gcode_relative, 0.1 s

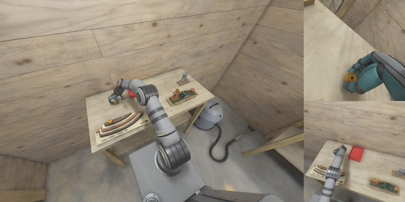R 604 169 895, 0 0 -100, 34 94 0, 22, tips 13 20 105, 18 53 106, 3 54 105. Base. Camera 9 125 1554, 57 -28 -77, -44 -90 0

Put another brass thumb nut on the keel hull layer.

G91 G1 X0.0 Y0.0 Z0.0 A0.0 B0.0 C0.0 S6.5
